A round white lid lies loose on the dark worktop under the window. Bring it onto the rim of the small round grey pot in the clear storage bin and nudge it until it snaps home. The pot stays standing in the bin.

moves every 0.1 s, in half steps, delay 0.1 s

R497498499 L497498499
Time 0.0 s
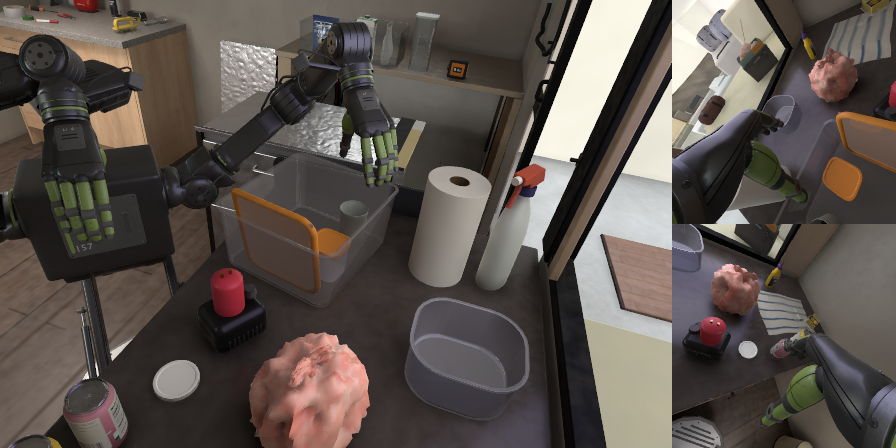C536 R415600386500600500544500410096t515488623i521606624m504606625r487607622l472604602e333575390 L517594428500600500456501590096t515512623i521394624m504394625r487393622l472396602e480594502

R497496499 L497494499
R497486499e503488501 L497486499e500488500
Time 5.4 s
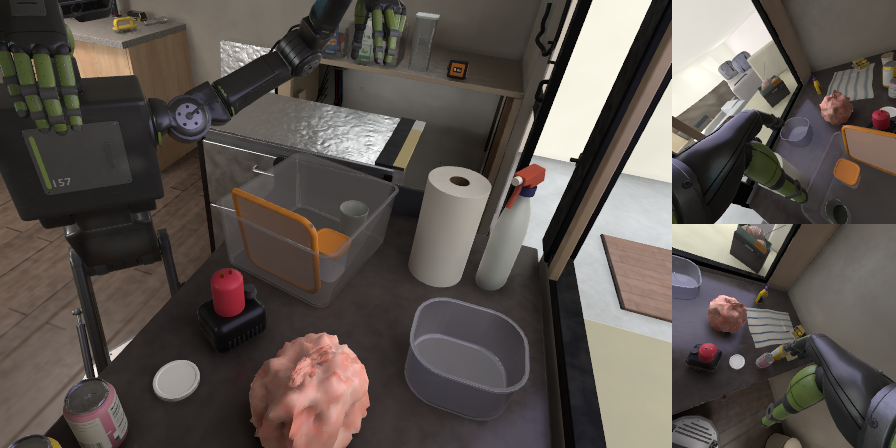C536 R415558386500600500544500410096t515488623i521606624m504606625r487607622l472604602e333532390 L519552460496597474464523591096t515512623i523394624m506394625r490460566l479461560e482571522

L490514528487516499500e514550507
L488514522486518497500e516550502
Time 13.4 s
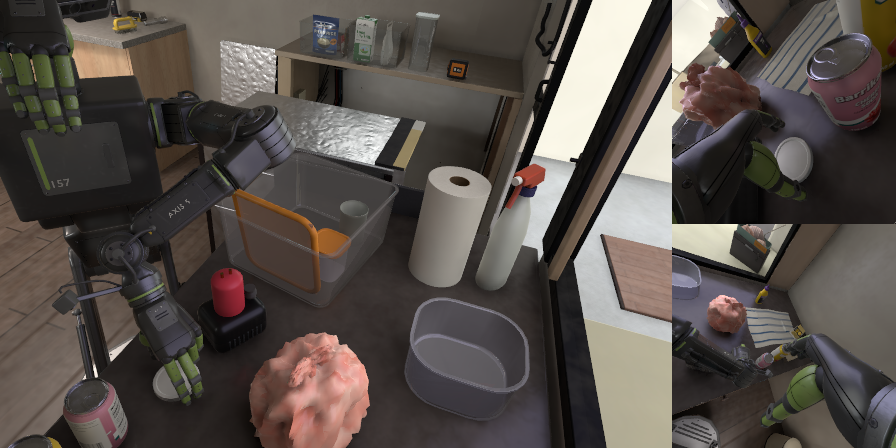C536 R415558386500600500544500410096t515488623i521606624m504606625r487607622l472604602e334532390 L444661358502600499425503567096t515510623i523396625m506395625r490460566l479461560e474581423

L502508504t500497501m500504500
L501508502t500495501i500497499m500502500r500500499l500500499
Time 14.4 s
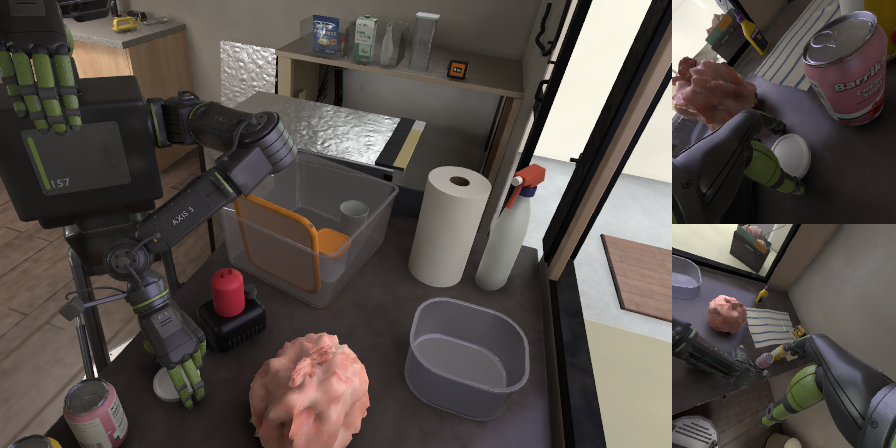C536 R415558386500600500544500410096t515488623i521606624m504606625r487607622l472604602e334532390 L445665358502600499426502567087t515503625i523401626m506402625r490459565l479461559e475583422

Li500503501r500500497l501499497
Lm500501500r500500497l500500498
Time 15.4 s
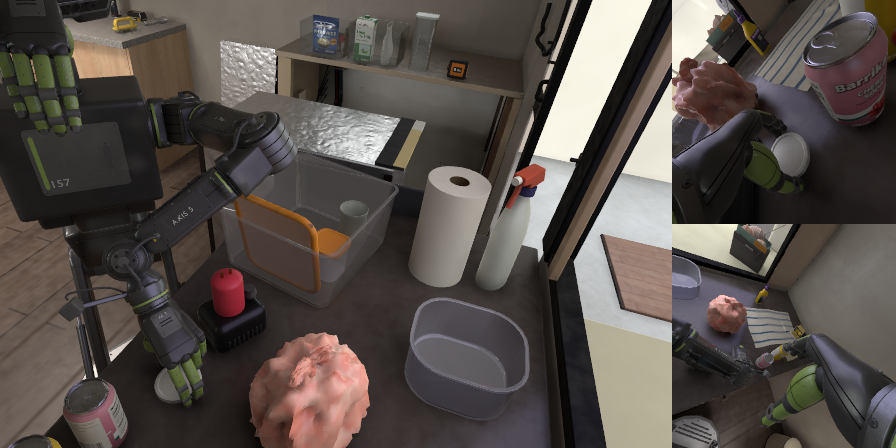C536 R415558386500600500544500410096t515488623i521606624m504606625r487607622l472604602e334532390 L445665358502600498426502567077t515499625i524405626m506409625r490460565l479461558e475583422

Li500504500r500500497l501499497
Lt500489500i500502500m500508499r500500497
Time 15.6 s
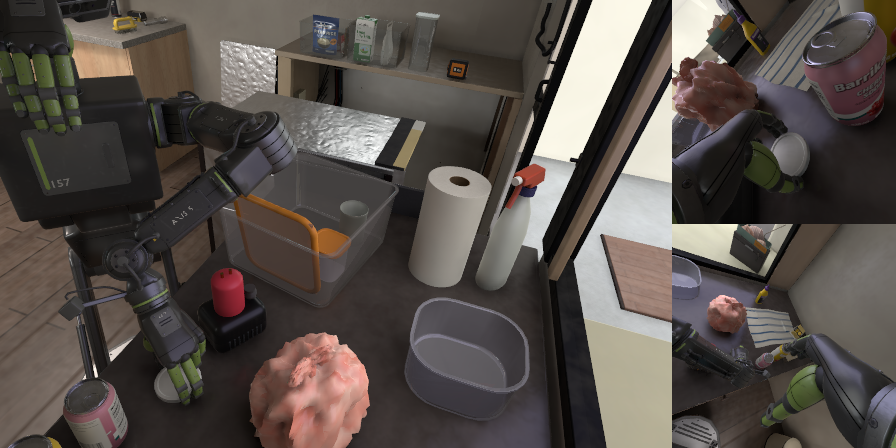C536 R415558386500600500544500410096t515488623i521606624m504606625r487607622l472604602e334532391 L445665358502600498426503567073t515497625i524410626m506410625r490460562l479461556e475583422

Lt500488500i500503500m500509499r500500497l500499498
Lr500499497l500500498
Ll500500498
Lr500499497l500499498
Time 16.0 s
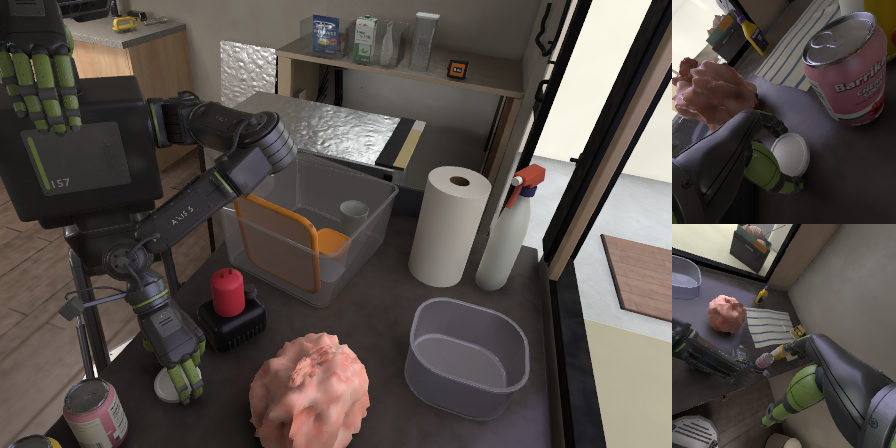C536 R415558386500600500544500410096t515488623i521606624m504606625r487607622l472604602e334532390 L445665358502600499426503567072t515498624i524411626m506410625r490459559l479460554e475583422

hold
hold
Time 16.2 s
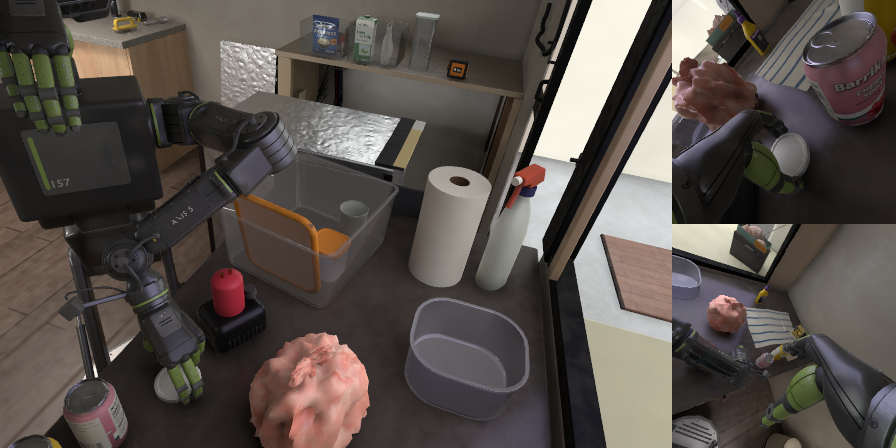C536 R415558386500600500544500410096t515488623i521606624m504606625r487607622l472604602e334532390 L445665358502600498426503567072t515498624i524411626m506410625r490459558l478459552e475583422

L499484503i499502500r500499499l500499499
L501464502
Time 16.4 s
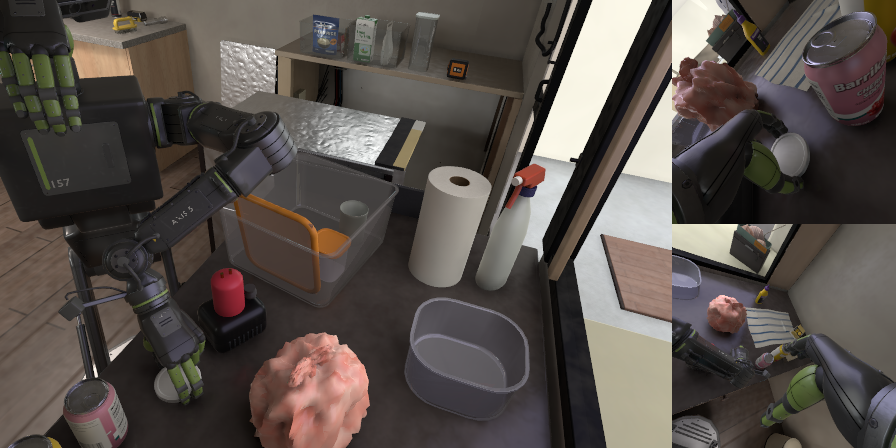C536 R415558386500600500544500410096t515488623i521606624m504606625r487607622l472604602e334532390 L445665358502600498426503567072t515498624i524411626m506410625r490459557l478459552e475583422

L502442499
L504426500r500499499e504458520
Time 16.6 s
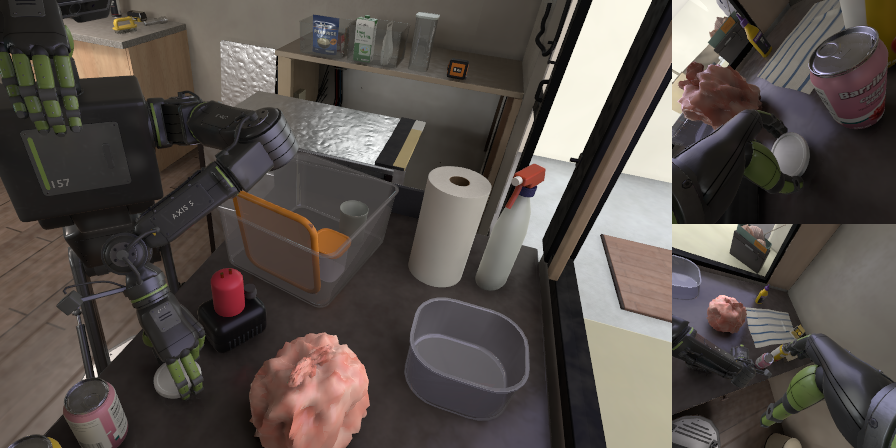C536 R415558386500600500544500410096t515488623i521606624m504606625r487607622l472604602e334532390 L445661358502600498426503567072t515497624i523410626m506410625r490458557l478458551e476582423

L512410502e505448528
L519400503502502499500
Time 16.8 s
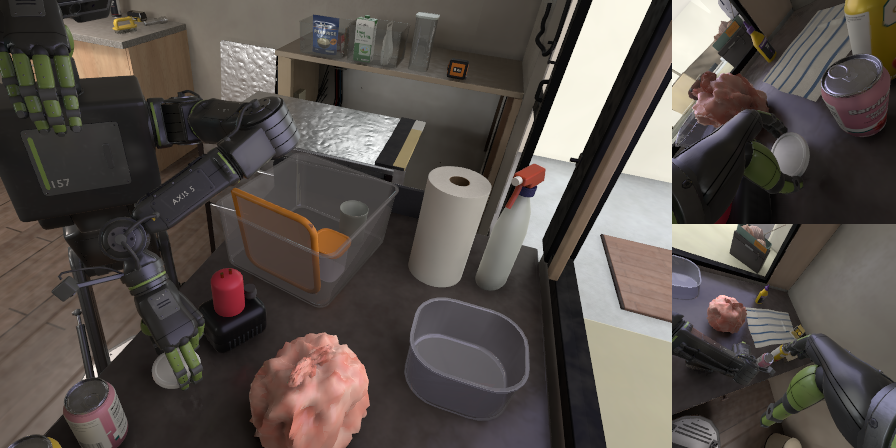C536 R415558386500600500544500410096t515488623i521606624m504606625r487607622l472604602e334532391 L446652358502600498426503567072t515497624i523410626m506410625r490458556l478458551e476577425

L529398507503504501500
L538400514503504501500
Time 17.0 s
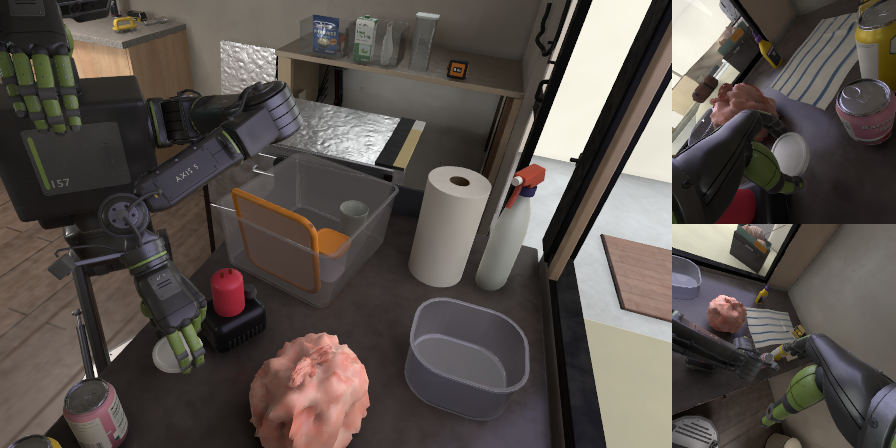C536 R415558386500600500544500410096t515488623i521606624m504606625r487607622l472604602e334532391 L448642358502600499427502568072t515497624i523410626m506410625r490457556l478458551e477572429

L548408526503504503500
L551414539503506503500e532472571
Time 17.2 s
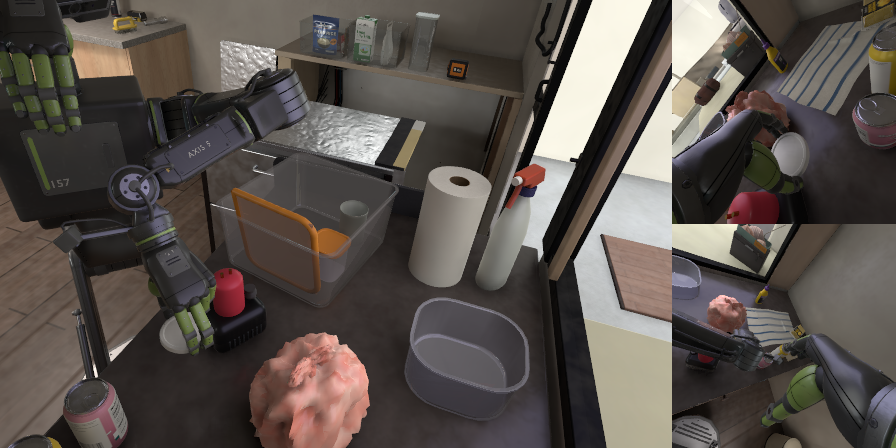C536 R415558386500600500544500410096t515488623i521606624m504606625r487607622l472604602e334532391 L453631360501600500428501569072t515497624i523410626m506410625r490457556l478458551e480568435

L551422555503506503500e533476579
L549430566503506503500e533486586
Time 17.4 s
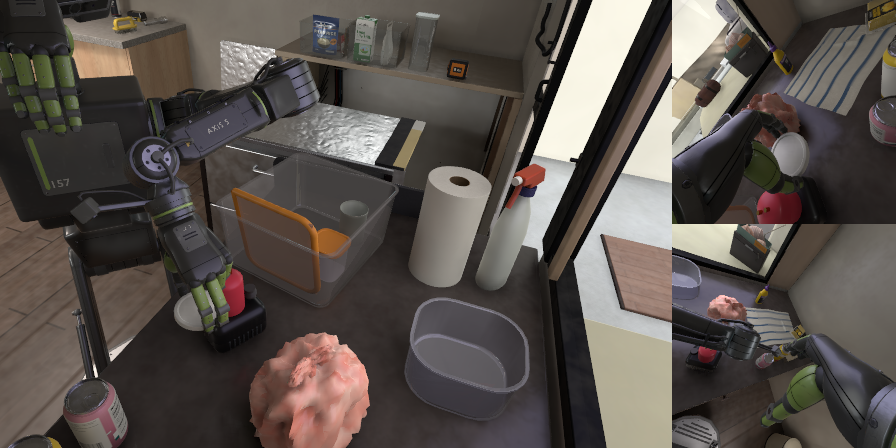C536 R415558386500600500544500410096t515488623i521606624m504606625r487607622l472604602e334532390 L459622365500600500429500571072t515497624i523410626m506410625r490457556l478458551e483565443

L546440574503506503500
L543446582505506502500
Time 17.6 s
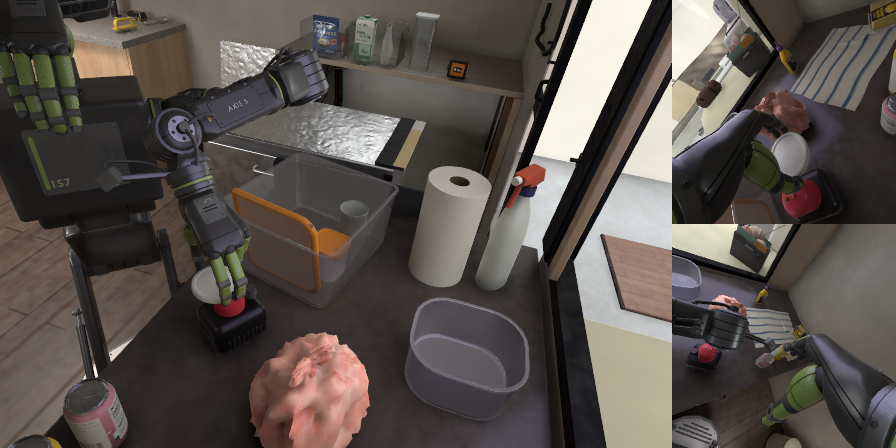C536 R415558386500600500544500410096t515488623i521606624m504606625r487607622l472604602e334532390 L464616372498600501431498572072t515497624i523410626m506410625r490457556l478458551e487563452

L540450585505504502500
L537452589505504502500
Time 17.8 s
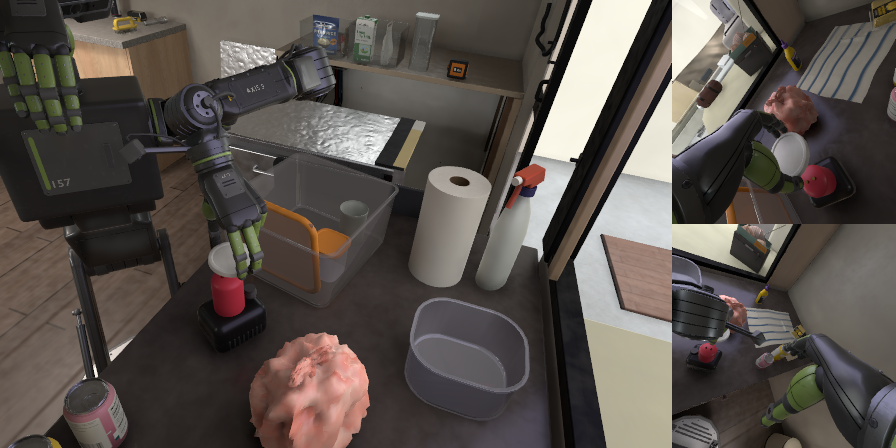C536 R415558386500600500544500410096t515488623i521606624m504606625r487607622l472604602e334533390 L469610381497600503433496574072t515497624i523410626m506410625r490457556l478458551e491564462

L534456592503504501500
L533460595503504501500
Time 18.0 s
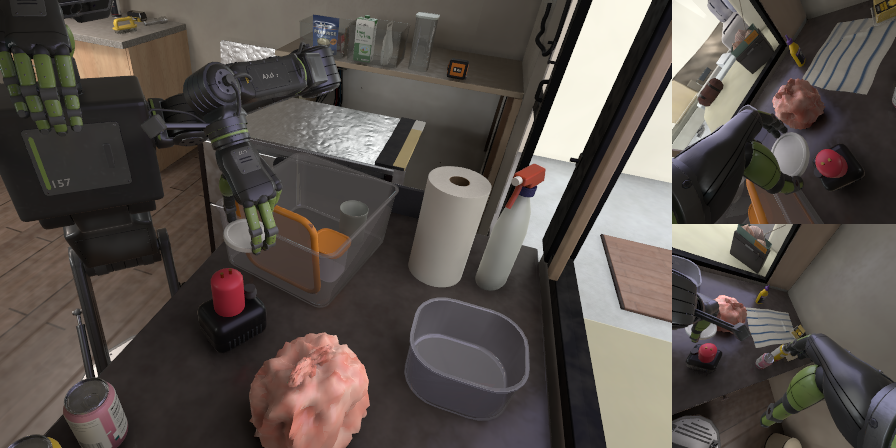C536 R415558386500600500544500410096t515488623i521606624m504606625r487607622l472604602e334533390 L473605391496600504434495575072t515497624i523410626m506410625r490457556l478458551e493566472

L532464597505504502500e510532587
L532468597505504502500
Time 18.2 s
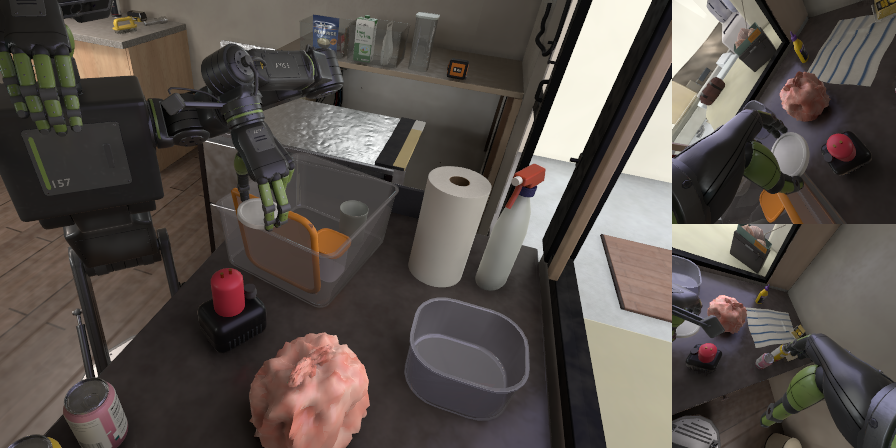C536 R415558386500600500544500410096t515488623i521606624m504606625r487607622l472604602e334533390 L476602401496600504435494576072t515497624i523410626m506410625r490457556l478458551e495570482

L532472597
L532474597503502501500
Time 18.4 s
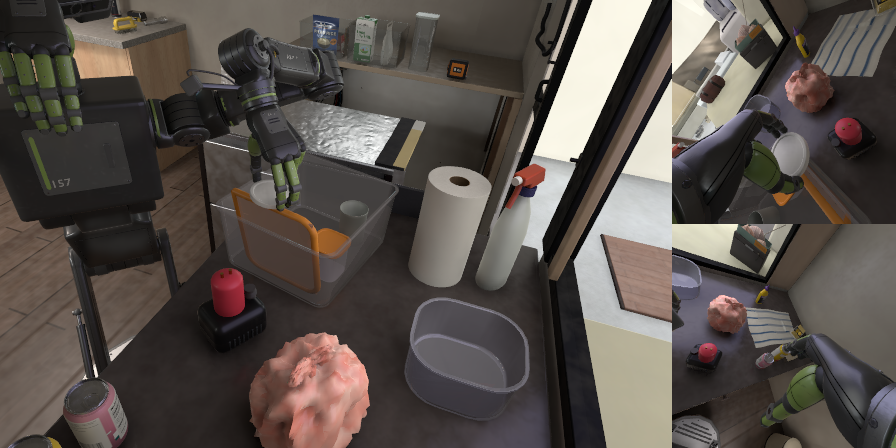C536 R415558386500600500544500410096t515488623i521606624m504606625r487607622l472604602e334533390 L480599412495600506437492577072t515497624i523410626m506410625r490457556l478458551e496574491

L533480599505504502500
L535484600
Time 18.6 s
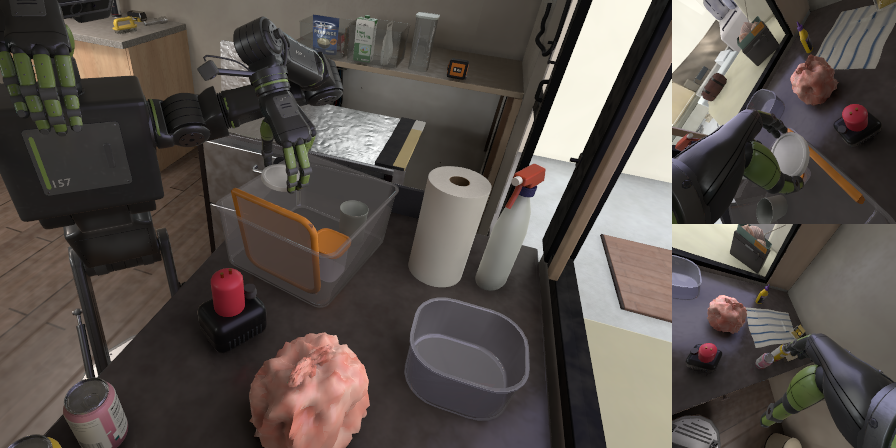C536 R415558386500600500544500410096t515488623i521606624m504606625r487607622l472604602e334533390 L482597420495600506437492577072t515497624i523410626m506410625r490457556l478458551e496580499

L539490599504502500500
L540494596
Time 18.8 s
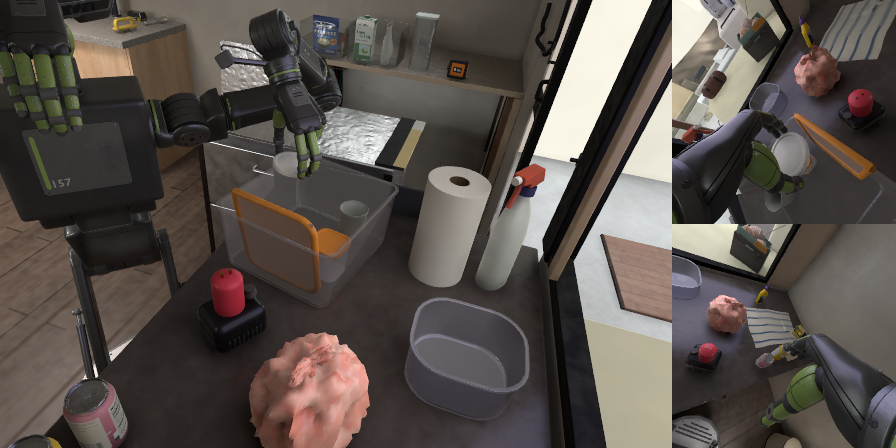C536 R415558386500600500544500410096t515488623i521606624m504606625r487607622l472604602e334533390 L486595430494600507439491578072t515497624i523410626m506410625r490457556l478458551e496587505

L534500577503500501500
L525504555503500501500
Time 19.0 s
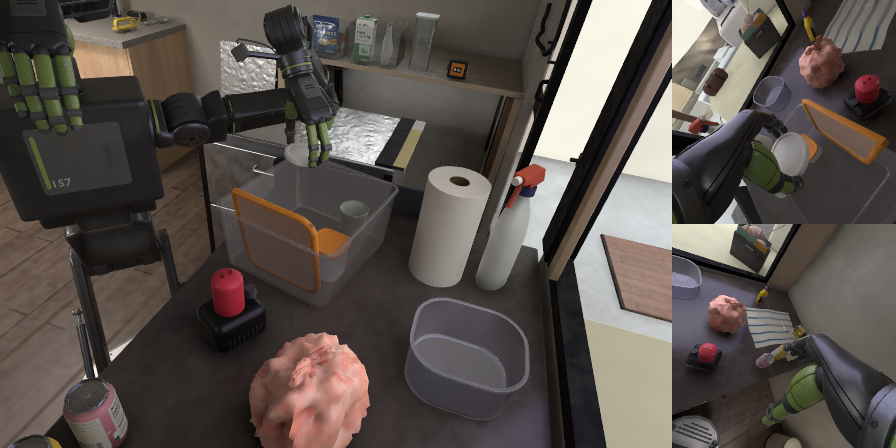C536 R415558386500600500544500410096t515488623i521606624m504606625r487607622l472604602e334533390 L491595441494600508439490579072t515497624i523410626m506410625r490457556l478458551e495594510

Re503498501 L520504537t499488500i501503500e490524522
L518506532503500501500e490520524
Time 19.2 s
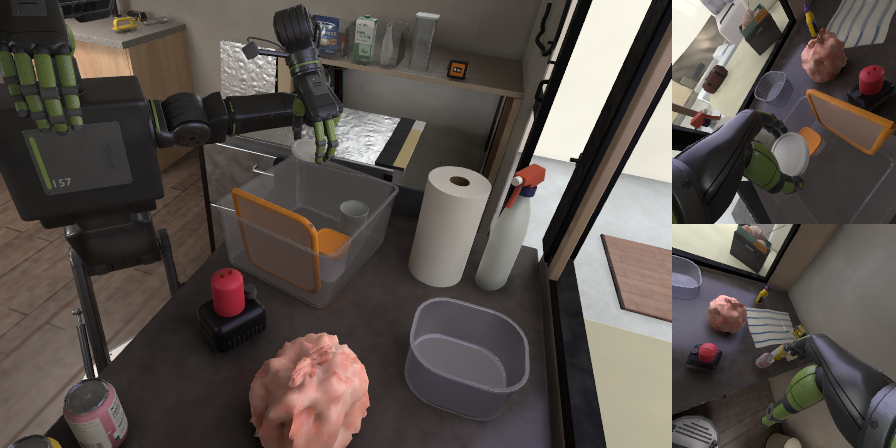C536 R415558386500600500544500410096t515488623i521606624m504606625r487607622l472604602e334533390 L494596448493599508440489579072t515497624i523410626m506410625r490457556l478458551e494599513

L531518543503502501500e481528538
L548532562503502501500e468544554
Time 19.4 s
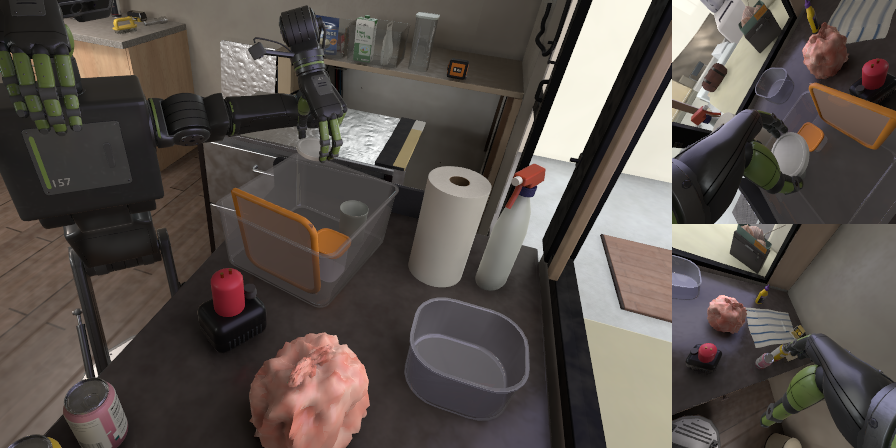C536 R415558386500600500544500410096t515488623i521606624m504606625r487607622l472604602e333533390 L497597451493599509440489579072t515497624i524410625m506410625r490457556l478458551e493601515

L557548565e457542563
L562560554e450532566
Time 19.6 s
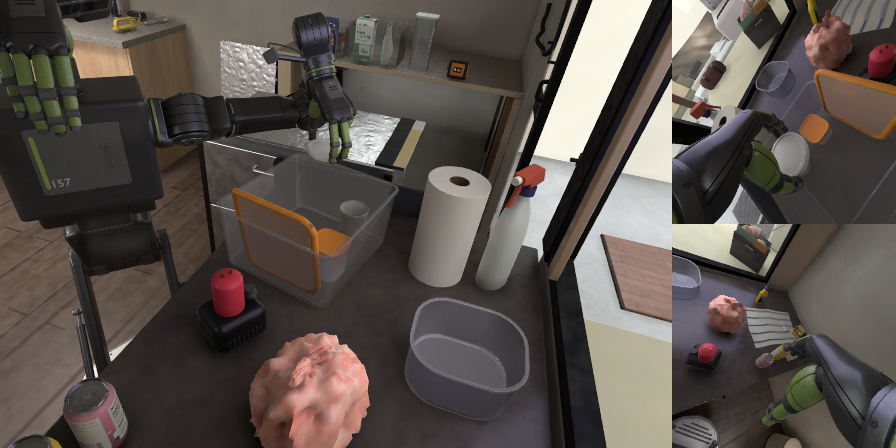C536 R415558386500600500544500410096t515488623i521606624m504606625r487607622l472604602e334533390 L501600457493599510440488579072t514497624i524410625m506410625r490457556l478458551e490605521

L561570537e448518563
L559578523
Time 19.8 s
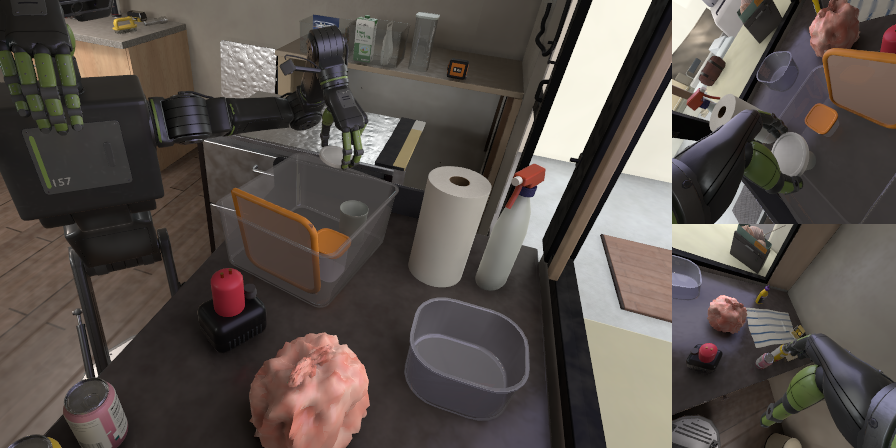C536 R415557387500600500544500410096t515488623i521606624m504606625r487607622l472604602e334532390 L510609464492599510440487579072t514497624i524410625m506410625r490457556l478458551e484609528

L550574510
L541568500
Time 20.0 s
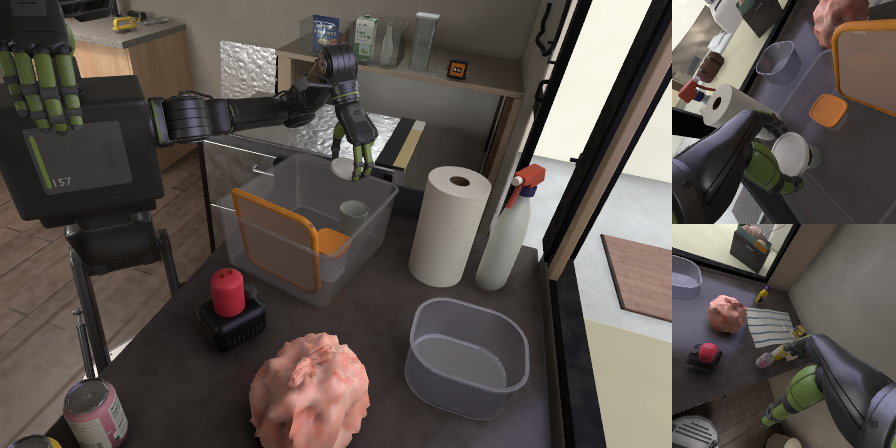C536 R415558386500600500544500410096t515488623i521606624m504606625r487607622l472604602e333533390 L516617466492599510440487579072t514497624i524410625m506410625r490457556l478458551e479610533

L528556495
L517542495500500500500
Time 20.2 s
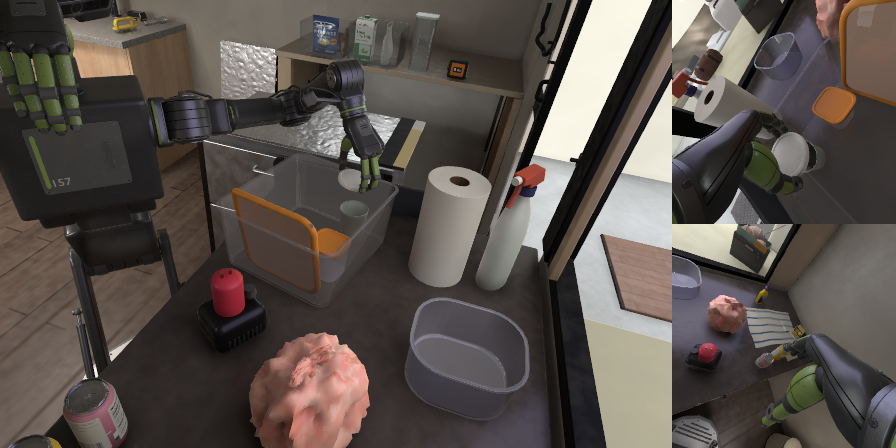C536 R415557386500600500544500410096t515488623i521606624m504606625r487607622l472604602e333533390 L519623466492599510440488579072t514497624i524410625m506410625r490457556l478458551e477611535

L507524497
L499508498t501488501i499502501
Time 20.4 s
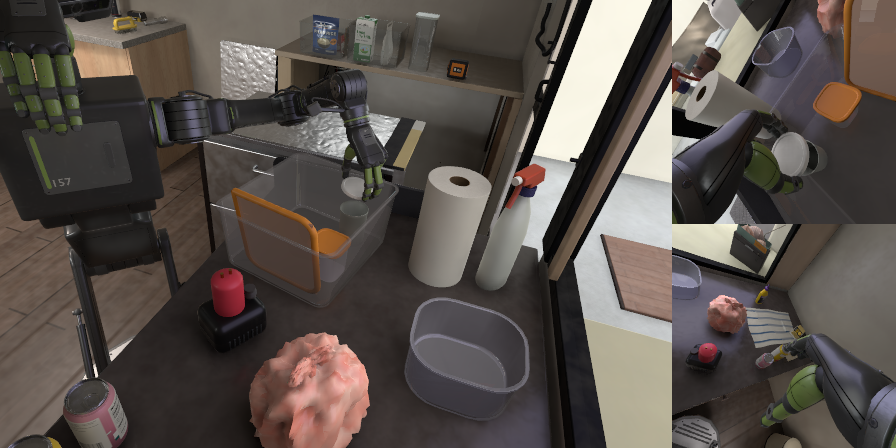C536 R415558386500600500544500410096t515488623i521606624m504606625r487607622l472604602e333533390 L521628466492599510440487579072t514497624i524410625m506410625r490457556l478458551e476611536

hold
hold
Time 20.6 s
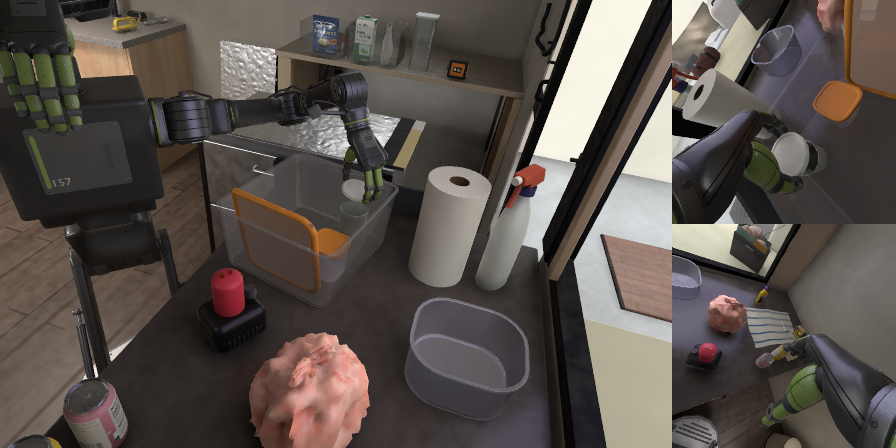C536 R415557386500600500544500410096t515488623i521606624m504606625r487607622l472604602e333533390 L522629466492599510440487579072t515497625i524410626m506410625r490457556l478458551e476611536

hold
Lt501490500i499505500m500506500
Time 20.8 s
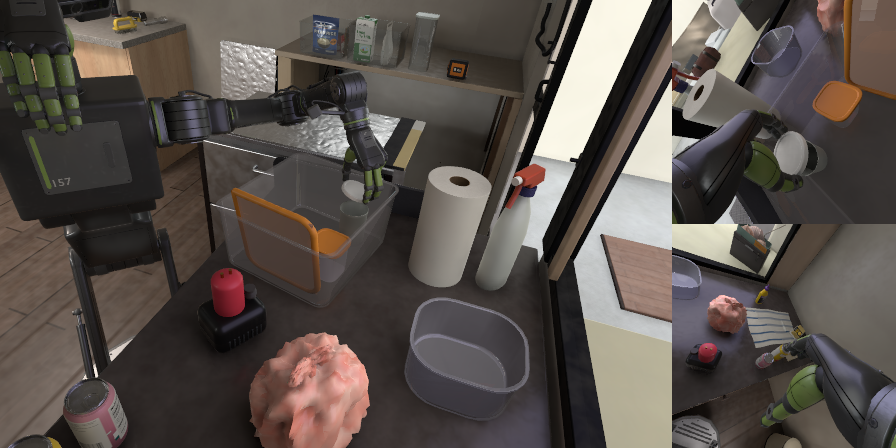C536 R415557386500600500544500410096t515488623i521606624m504606625r487607622l472604602e333533390 L522629466492599510440487579070t515495625i524409626m506412625r490457556l478458551e476611536

L497498499
L498498496
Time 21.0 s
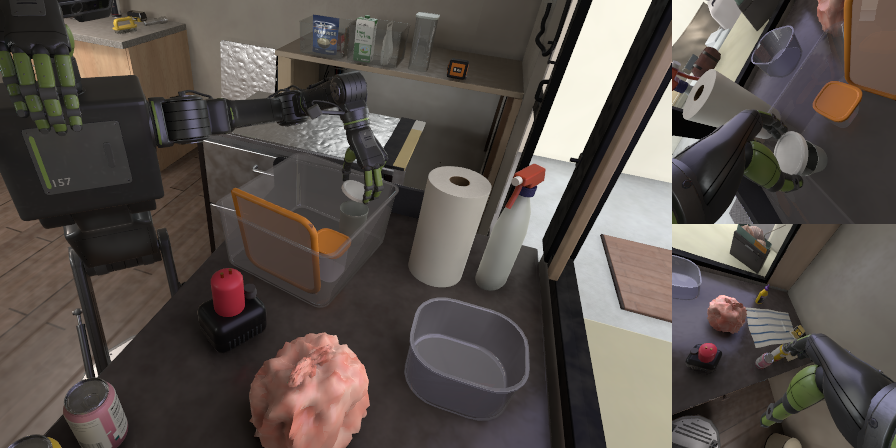C536 R415558386500600500544500410096t515488623i521606624m504606625r487607622l472604602e333533390 L522629466492599510440487579070t515495625i524409626m506412625r490457556l478458551e476612536

hold
hold
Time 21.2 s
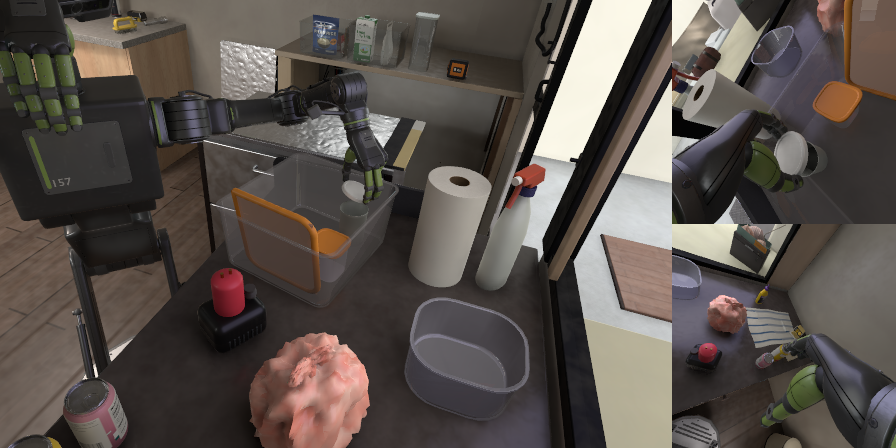C536 R415558386500600500544500410096t515488623i521606624m504606625r487607622l472604602e333533390 L522629466492599510440488579070t515496625i523409626m506412625r490457556l478458551e476611536

L495516498505502487500
L493532494511504474500e484510513
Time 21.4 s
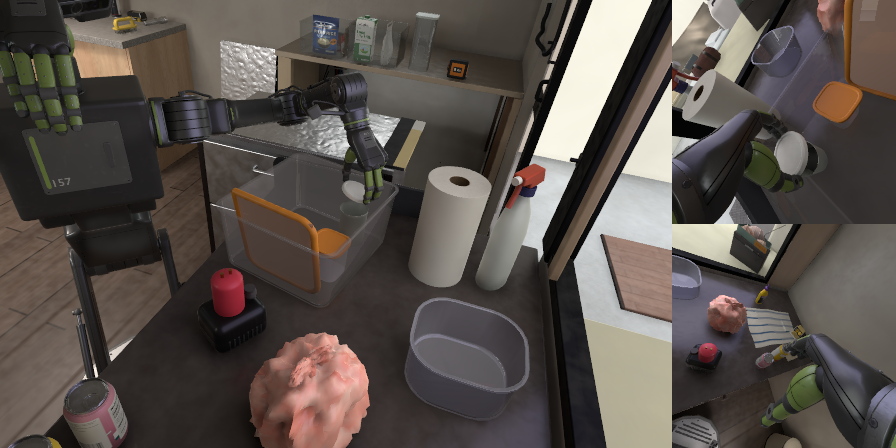C536 R415558386500600500544500410096t515488623i521606624m504606625r487607622l472604602e333533390 L522629465493599510440488579070t515496625i523409626m506412625r490457556l478458551e476611536

L491536495513506469500e483510511
L491532495514506470500
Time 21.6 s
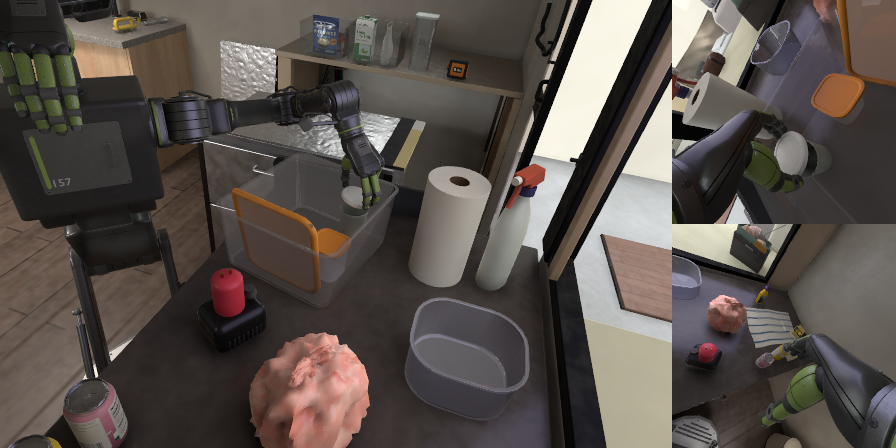C536 R415558386500600500544500410096t515488623i521606624m504606625r487607622l472604602e333533390 L522634465504599515440490579070t515496625i523409626m506412625r490457556l478458551e474612538

L492524497508504482500
L496518500
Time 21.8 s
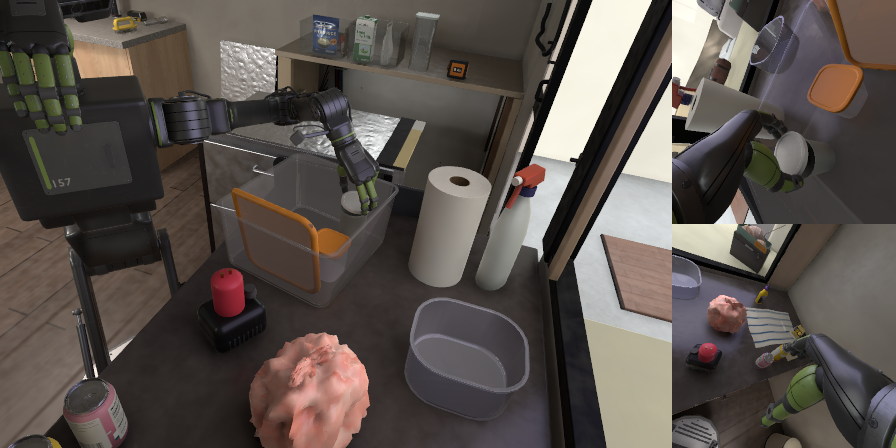C536 R415557386500600500544500410096t515488623i521606624m504606625r487607622l472604602e333533390 L521637465514597520441492580070t515496625i523409626m506412625r490457556l478458551e472613539

L496512502
L495508504
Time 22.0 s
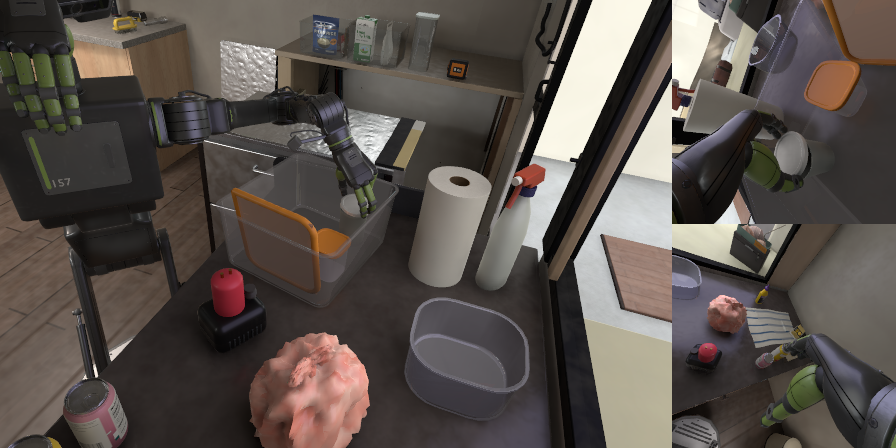C536 R415557386500600500544500410096t515488623i521606624m504606625r487607622l472604602e334533390 L521639465516597520441493580070t515496625i523409626m506412625r490457556l478458551e471613540

L493504505
L492500508
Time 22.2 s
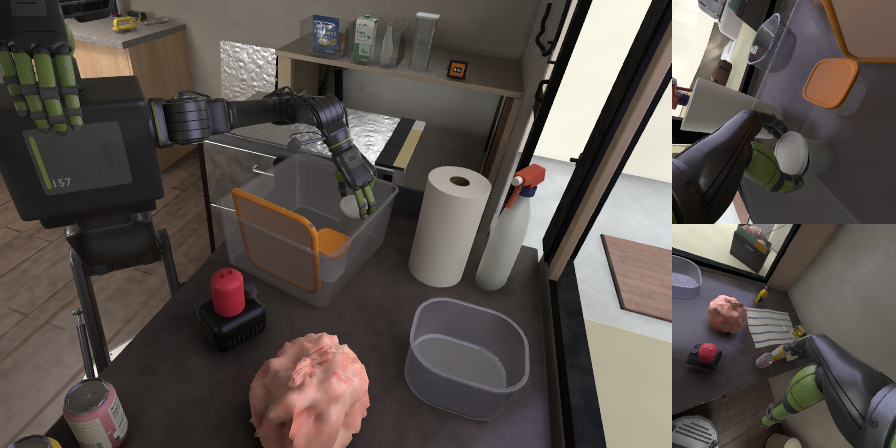C536 R415558386500600500544500410096t515488623i521606624m504606625r487607622l472604602e334533390 L521640465515597520441493580070t515496625i523409626m506412625r490457556l478458551e471613541

L492500508498500496500
L492500506496500495500t499490500
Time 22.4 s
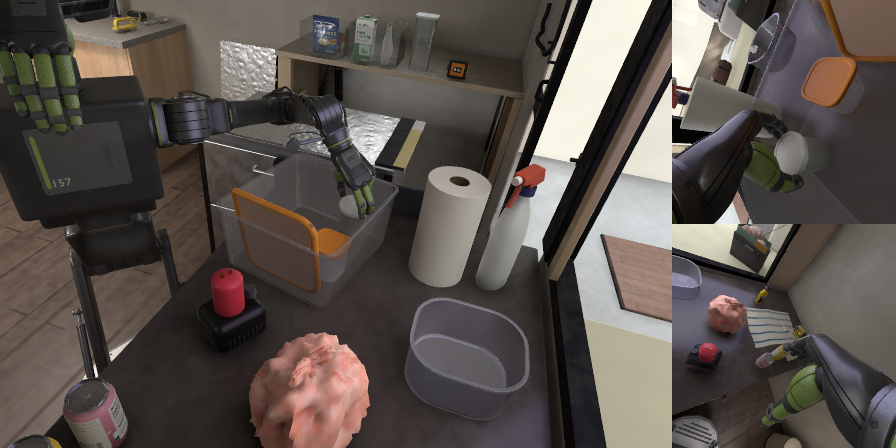C536 R415558386500600500544500410096t515488623i521606624m504606625r487607622l472604602e334533390 L520640466515597520441493580070t515496625i523409626m506412625r490457556l478458551e470613541

L493502505491500493500
L495504504487500490500
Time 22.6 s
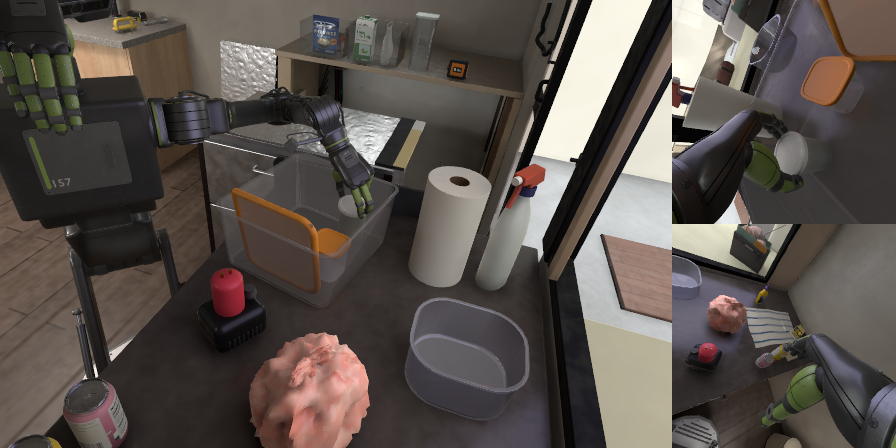C536 R415558386500600500544500410096t515488623i521606624m504606625r487607622l472604602e334533390 L520641467518597517441496581070t515495625i523409626m506412625r490457556l478458551e468614542

L495504504487500490500e466528516
L494504502487500490500t501493500i500504500m500505499
